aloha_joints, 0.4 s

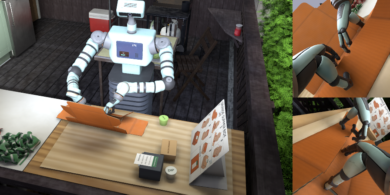R joints 52 30 -28 64 109 -96 -35, 548 -142 22, 2 2 -100, 6 100 2, 81, tips 13 -11 103, 18 89 104, 1 91 105. L joints 61 28 -65 94 39 -67 76, 525 -38 40, 23 -12 -97, -85 46 -26, 26, tips 14 -12 90, 13 -65 91, 5 -37 63. Torso joints 303. Base. Camera 2054 421 1263, -82 -12 -56, -17 99 4
[1.067, 0.481, -1.143, 1.641, 0.687, -1.172, 1.328, 0.32, 0.014, -0.012, 0.090, 0.013, -0.065, 0.091, 0.005, -0.037, 0.063, 0.910, 0.523, -0.485, 1.118, 1.896, -1.670, -0.614, 1.00, 0.013, -0.011, 0.103, 0.018, 0.089, 0.104, 0.001, 0.091, 0.105, 0.303, 0.000, 0.000, 0.000]

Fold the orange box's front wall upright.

[1.056, 0.467, -1.153, 1.594, 0.641, -1.117, 1.313, 0.31, 0.010, -0.014, 0.091, 0.013, -0.066, 0.091, 0.005, -0.037, 0.063, 0.927, 0.505, -0.506, 1.072, 1.885, -1.686, -0.625, 0.90, 0.013, -0.008, 0.103, 0.018, 0.089, 0.104, 0.008, 0.086, 0.107, 0.302, 0.000, 0.000, 0.000]
